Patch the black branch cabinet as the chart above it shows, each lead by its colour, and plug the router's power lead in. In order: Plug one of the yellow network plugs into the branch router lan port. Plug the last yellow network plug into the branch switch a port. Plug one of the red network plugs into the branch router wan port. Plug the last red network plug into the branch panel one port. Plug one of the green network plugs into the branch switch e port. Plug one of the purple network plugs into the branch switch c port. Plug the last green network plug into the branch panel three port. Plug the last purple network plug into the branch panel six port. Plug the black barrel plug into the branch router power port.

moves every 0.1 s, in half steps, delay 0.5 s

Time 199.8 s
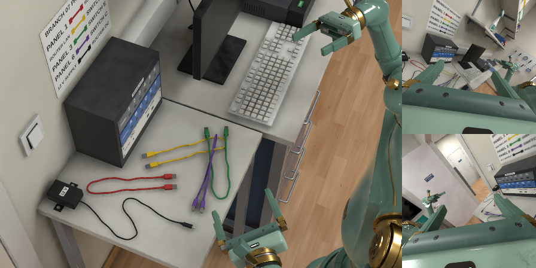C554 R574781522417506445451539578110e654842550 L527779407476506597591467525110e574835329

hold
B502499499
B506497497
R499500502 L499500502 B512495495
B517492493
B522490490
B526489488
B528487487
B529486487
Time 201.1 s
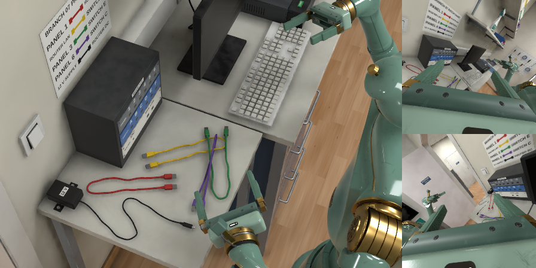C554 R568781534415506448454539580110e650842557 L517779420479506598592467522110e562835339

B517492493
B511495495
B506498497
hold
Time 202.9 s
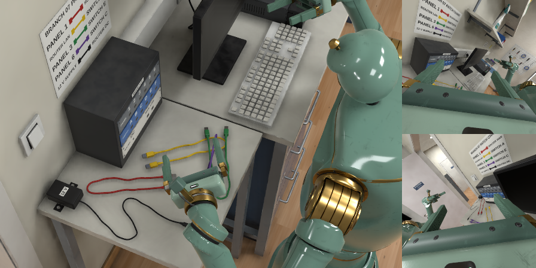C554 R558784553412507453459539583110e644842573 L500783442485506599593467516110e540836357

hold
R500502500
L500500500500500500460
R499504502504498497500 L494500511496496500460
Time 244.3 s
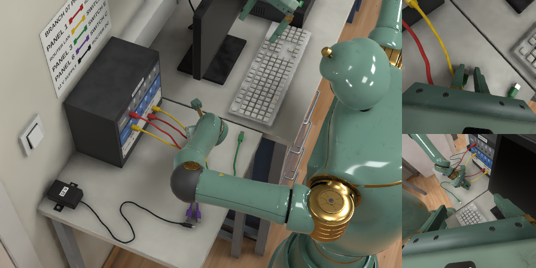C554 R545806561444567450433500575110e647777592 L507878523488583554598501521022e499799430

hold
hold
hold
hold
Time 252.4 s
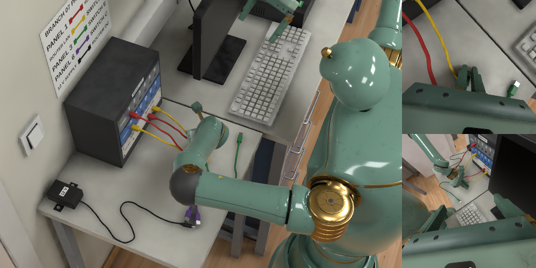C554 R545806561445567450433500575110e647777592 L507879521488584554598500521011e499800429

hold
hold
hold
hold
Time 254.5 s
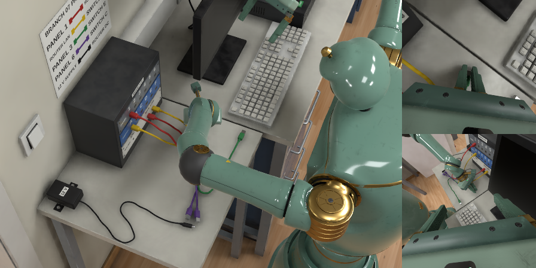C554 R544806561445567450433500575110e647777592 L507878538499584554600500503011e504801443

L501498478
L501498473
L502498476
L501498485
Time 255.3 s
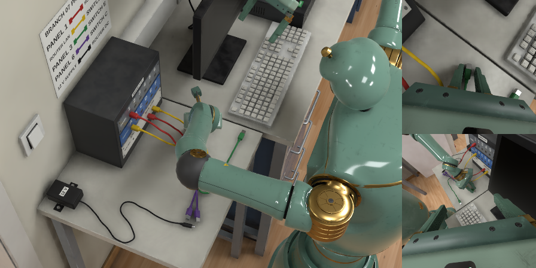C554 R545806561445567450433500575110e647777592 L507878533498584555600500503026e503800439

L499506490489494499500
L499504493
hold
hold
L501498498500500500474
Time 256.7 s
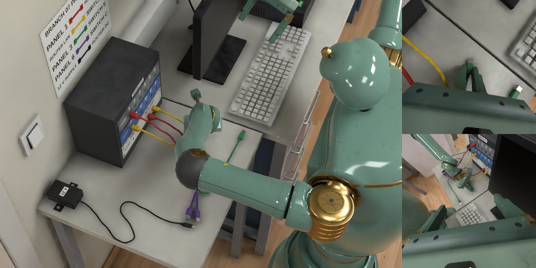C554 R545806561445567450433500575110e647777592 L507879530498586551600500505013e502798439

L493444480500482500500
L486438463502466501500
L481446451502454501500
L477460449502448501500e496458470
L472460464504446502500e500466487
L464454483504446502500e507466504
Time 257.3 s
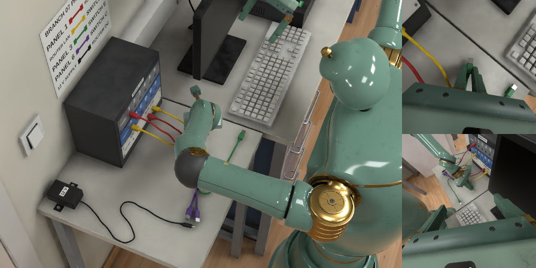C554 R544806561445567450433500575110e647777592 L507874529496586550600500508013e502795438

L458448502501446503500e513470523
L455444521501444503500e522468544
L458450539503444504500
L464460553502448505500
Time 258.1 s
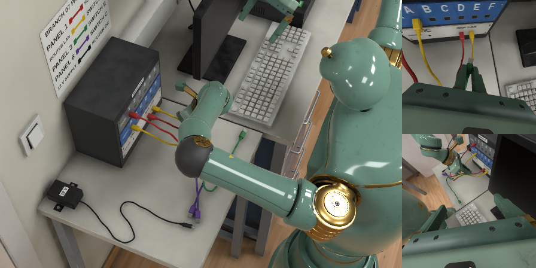C554 R544806561445567450433500575110e647777592 L493851521459584536565500576013e503779434

L485512508
L495504502500500500500
hold
L503500499
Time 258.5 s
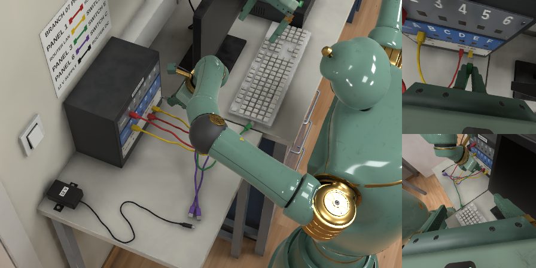C554 R545806561445567450433500575110e647777592 L485850533449583523541500591013e510780450

hold
hold
hold
hold
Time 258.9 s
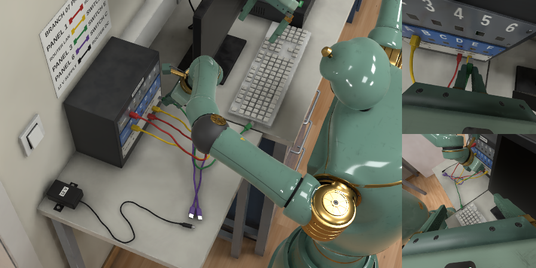C554 R545806561445567450433500575110e647777592 L481852535448583523540500592013e512784453

L498500499
L491498504501498498500
L482498508502498496500
L478498511501498498500
L479498509
L483498507
L485498506
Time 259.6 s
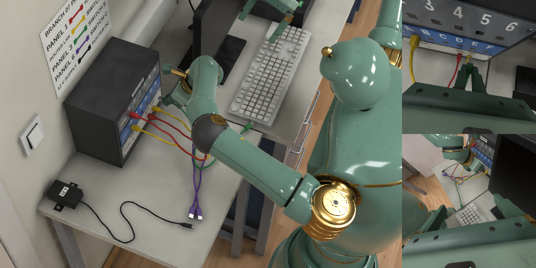C554 R545806561445567450433500575110e647777592 L481852535448583523540500591013e512784453

L485498506
L485498508
L482498508
L480498507
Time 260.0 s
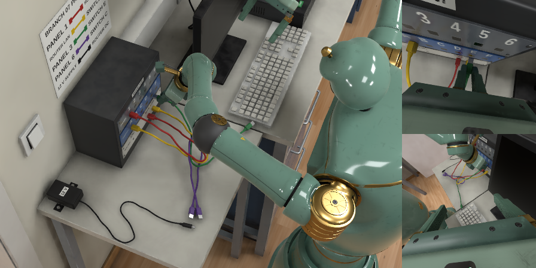C554 R544806561445567450433500575110e647777592 L477852537449583522539499592013e512787455

L480500507
hold
L492498502
L498500499
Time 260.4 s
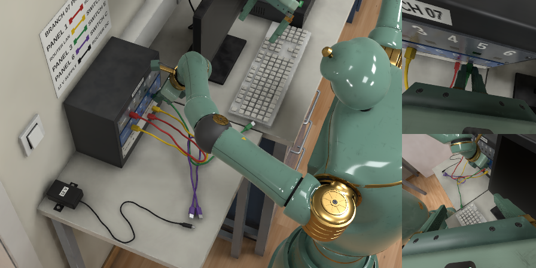C554 R545806561445567450433500575110e647777592 L474852538450584522539499592013e513788457

L502500496
L506498497
L506498497
hold
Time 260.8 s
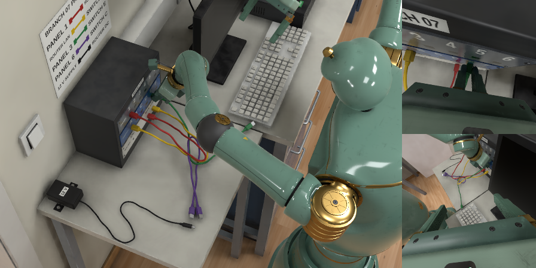C554 R545806561444567450433500575110e647777592 L473852539450584522539499592013e514790458

hold
L506498497498500499514
L506498497498500499509
hold
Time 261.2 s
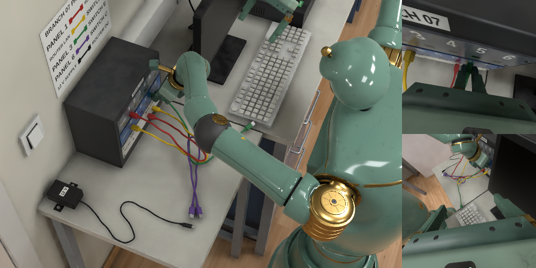C554 R544806561445567450433500575110e647777592 L473852538449583523539499592013e513789457

hold
L506492497
L515474492
L525464479503490499500
L534466462505474498500
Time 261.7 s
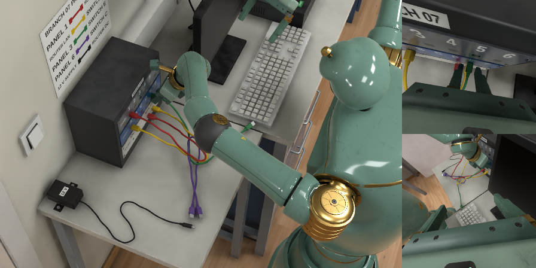C554 R544806561445567450433500575110e647777592 L474852538449583522539499592022e513788457

L535480448507458499500
L531498442509446500500
L528512436511440501500
L526516435511438501500
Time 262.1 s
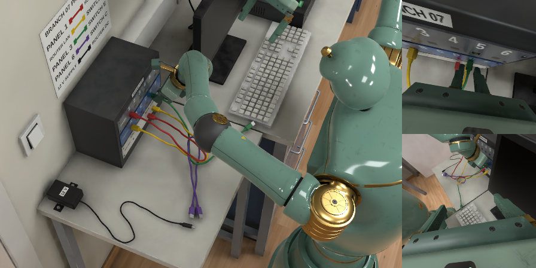C554 R544806561445567450433500575110e647777592 L475850537449583522539499592022e513786456

L526516435510438503500
L528516436509438505500
L531516435508438507500
L531516435508438507500
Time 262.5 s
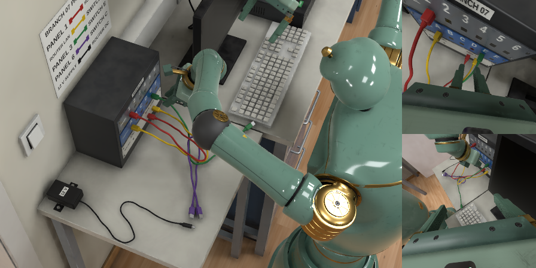C554 R545806561445567450433500575110e647777592 L483845527444582512512494599022e512778452

L531516435508438507500
L531516435505438507500
L531516435504436509500
L533516434504438509500
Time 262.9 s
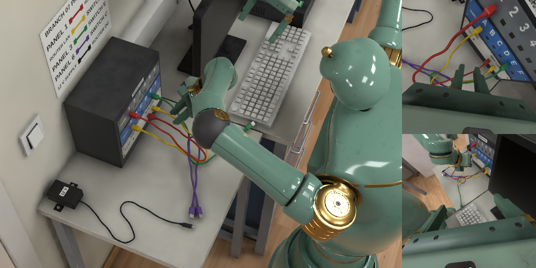C554 R545806561445567450433500575110e647777592 L489849513442581492467485593022e512777452

L533516434503438511500
L534516437501438510500
L535518435500438509500
L533522434499436511500
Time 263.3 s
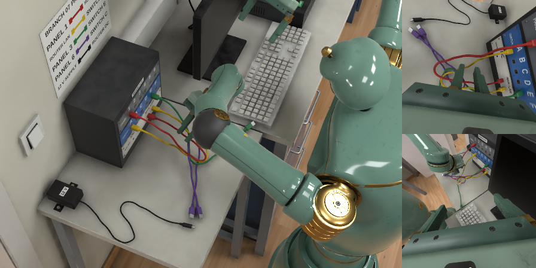C554 R545806561445567450433500575110e647777592 L495852500446579470430478568022e512778452

L528532436499442511500
L518546437498452508500
L506550447498468504500
L496544466499484502500
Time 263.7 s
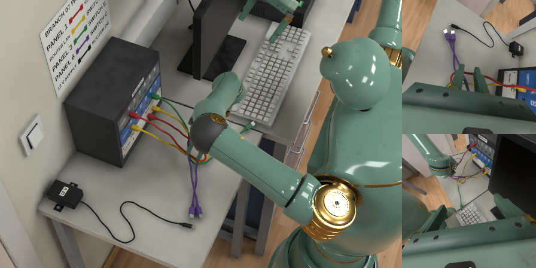C554 R545806561445567450433500575110e647777592 L502856486459576450409470529022e510781451

L495530484
L499512493
hold
hold
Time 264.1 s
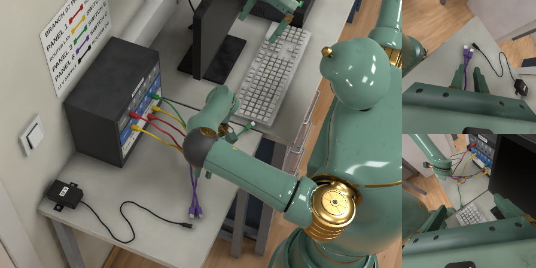C554 R545806561445567450433500575110e647777592 L508863472478574436408463489022e506789445

hold
L500508487
L501516473e488520475
L501522464500502500500e487524470
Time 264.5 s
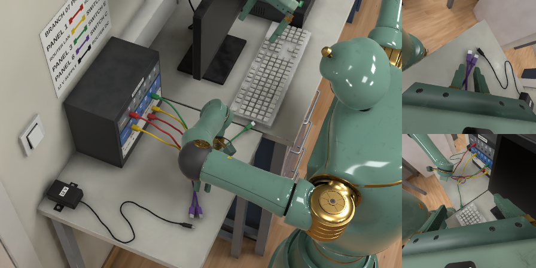C554 R545806561445567450433500575110e647777592 L507870467483573434409462482022e504794442

L499524463e488522471
L499522472e491520475
L497518480e493518483
L497516485e496516486
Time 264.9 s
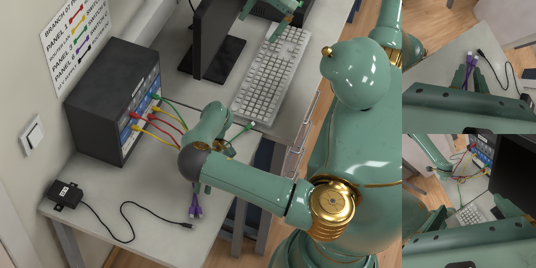C554 R545806561445567450433500575110e647777592 L508871465483573434409462483022e504795441

L496514486
L498508492
hold
L500502496500500500478
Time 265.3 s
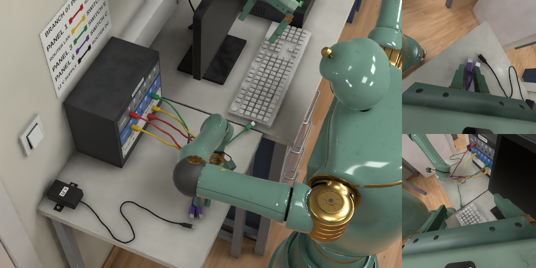C554 R545806561445567450433500575110e647777592 L507876459482573434409462483022e501800435

hold
L501502498
hold
hold
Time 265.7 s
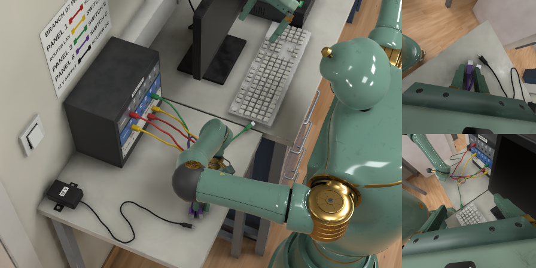C554 R545806561445567450433500575110e647777592 L507878457482573434409462483022e500802432

hold
L507484499
L514466503501502498500
L517446511499508497500
L516434520499514497500
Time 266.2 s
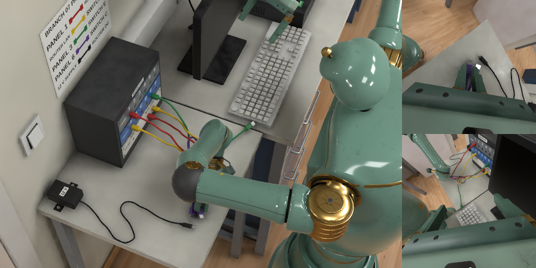C554 R545806561445567450433500575110e647777592 L507878456482573434409462483013e500802432

L507438538500528496500
L495448552498544495500
L487460557498550492500
L482468558498552492500
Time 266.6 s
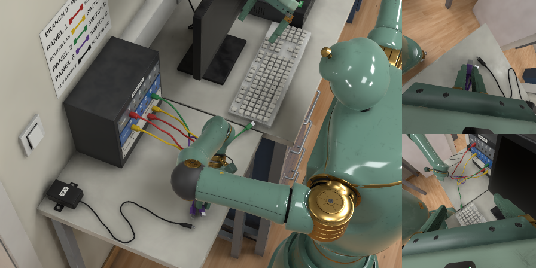C554 R544806561445567450433500575110e647777592 L508874457481573435408463484013e500800432

L480470558499554493500
L482470558499552493500
L482470558497552494500
L482472558497554494500
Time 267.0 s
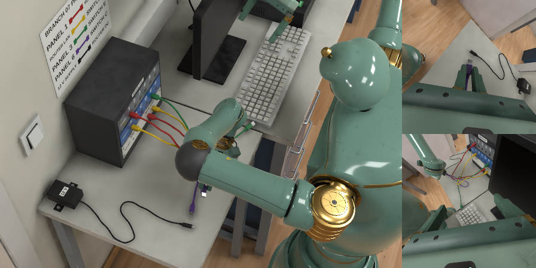C554 R544806561445567450433500575110e647777592 L509861466468574441406466509013e502788438

L482474558497552494500
L481476556494552494500
L478478554494552494500
L478480554494552494500
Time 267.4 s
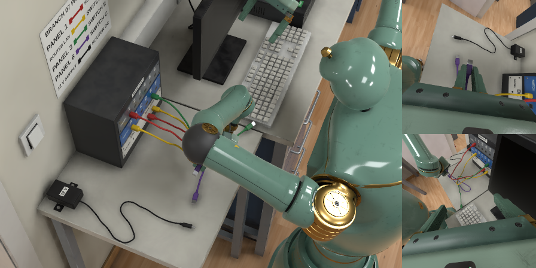C554 R545806561445567450433500575110e647777592 L505855479452576456415472546013e507780444

L475482550493552496500
L474486547491552495500
L473490545490552497500
L470494543492552498500
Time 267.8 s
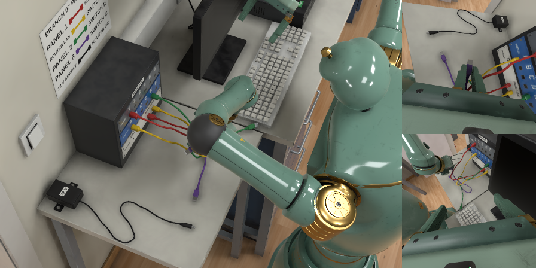C554 R545806561445567450433500575110e647777592 L500849491441577475439479577013e509774446

L467498539491552500500
L464500537489552499500
L459504537488552501500
L457510538490548501500
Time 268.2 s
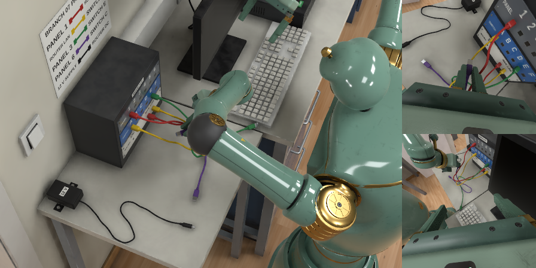C554 R545806561445567450433500575110e647777592 L495846503438578494474486596013e509772444

L452518538492540502500
L450524534496528503500
L457524525499514502500
L469520515500506500500
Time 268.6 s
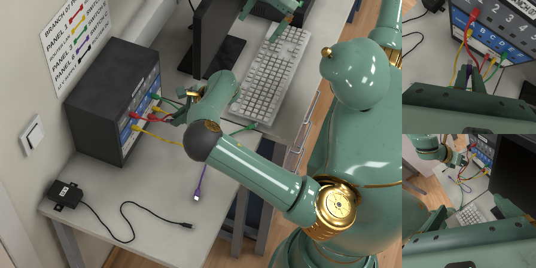C554 R545806561445567450433500575110e647777592 L487845512440579512513494599013e507773441

L485512508
hold
hold
hold
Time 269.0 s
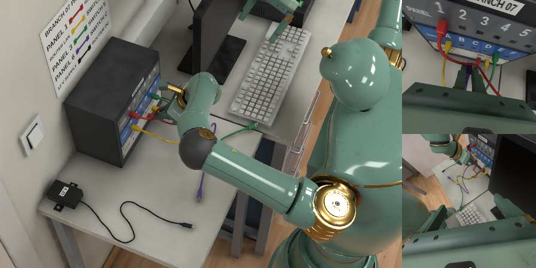C554 R544806561445567450433500575110e647777592 L476850519443579524539500592013e505778439

hold
hold
hold
hold
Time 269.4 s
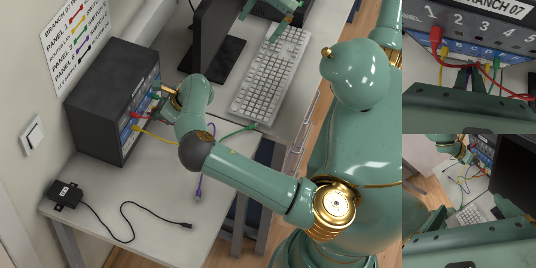C554 R545806561445567450433500575110e647777592 L473851521444579525540500592013e504782440

hold
hold
hold
hold
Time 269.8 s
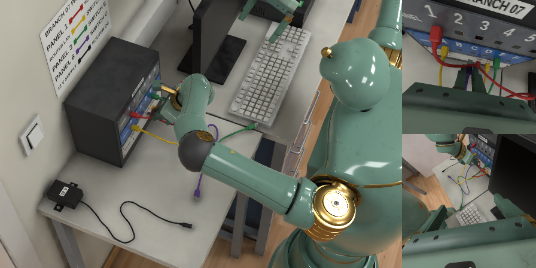C554 R545806561445567450433500575110e647777592 L473852521444579525540500592013e504782440

L499506502496502503500
L498514504494504506500
L494520506
L492520507
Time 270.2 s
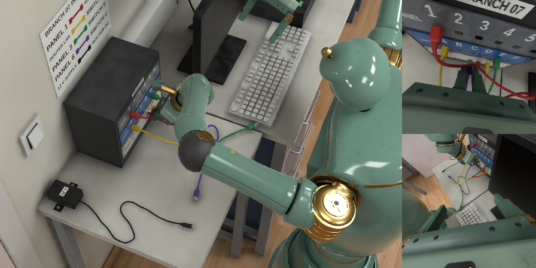C554 R545806561445567450433500575110e647777592 L473852521444579525540500592013e504782440

L492508507
L491492504499500502500
L493480501
L496478498
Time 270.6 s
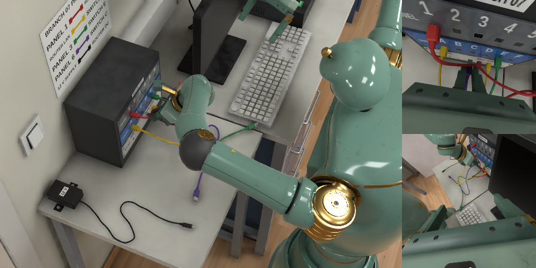C554 R545806561445567450433500575110e647777592 L473853521442578524541503591013e505782441

L498482499
L498490499
hold
L500498500
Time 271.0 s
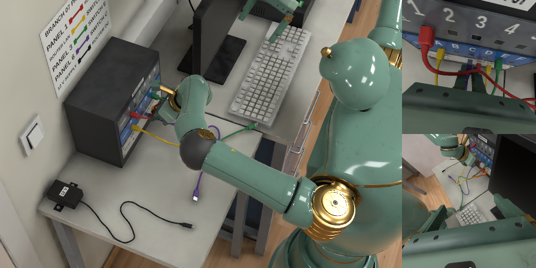C554 R545806561445567450433500575110e647777592 L471854522442578523542504591013e505784443

hold
hold
hold
L496498500504500497500
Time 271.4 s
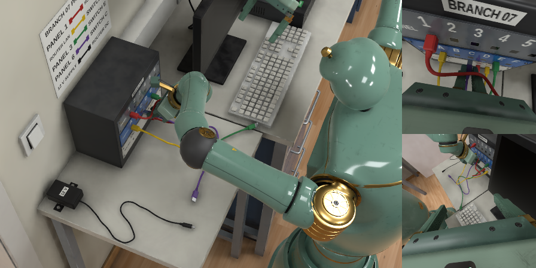C554 R545806561445567450433500575110e647777592 L470851522441578523542504591013e505782442

L493498501509500496500
L489498503507500495500
L486498504504502497500
L485498506
L483498507
L480500507
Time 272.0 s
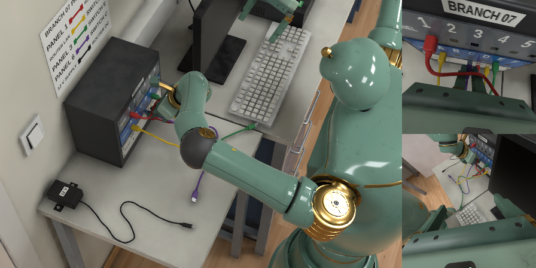C554 R545806561445567450433500575110e647777592 L470851523442578524541503591013e505783442

L480500507
L480500507
hold
L492500502501500503500
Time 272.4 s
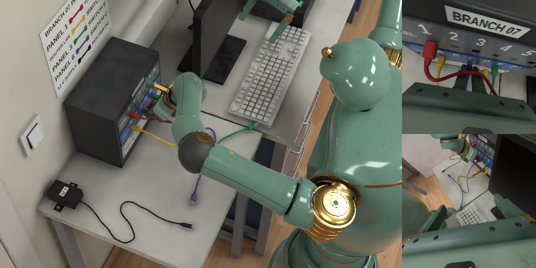C554 R545806561445567450433500575110e647777592 L468851523444578527542499591013e504784440

L497500501
L503500499
L506500497
hold
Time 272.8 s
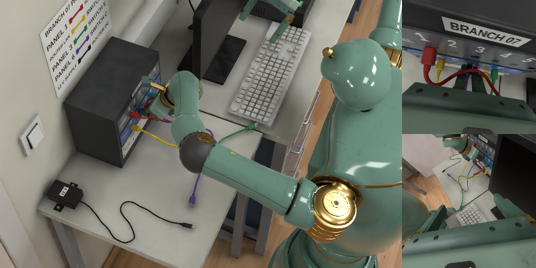C554 R545806561444567450433500575110e647777592 L466851524444579527542499591013e504785441

L506498497
hold
hold
L506498497499500497515
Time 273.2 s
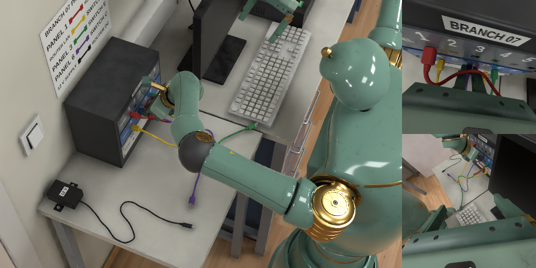C554 R544806561445567450433500575110e647777592 L466851524443578527542499591013e504785441

L506498497499500497509
L504498497500500500500
hold
L505492496
L516478491
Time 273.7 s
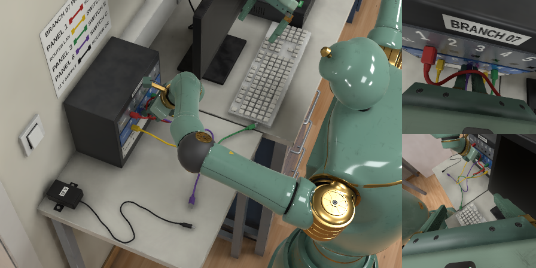C554 R544806561445567450433500575110e647777592 L466851524443578527542499591013e504785441

L525462487
L532452483
L541448483498508499503
L550450488498524499500
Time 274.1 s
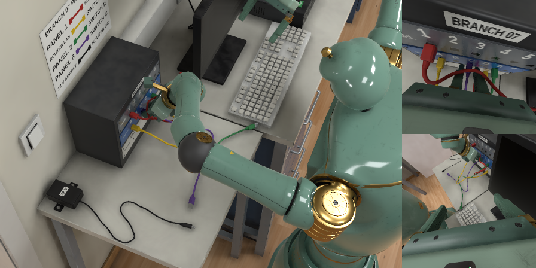C554 R545806561445567450433500575110e647777592 L467851524443578527542499591022e504785441

L554458497500540500500
L552470505500550500500
L548478508500556500500
L550484509500560500500e491498459
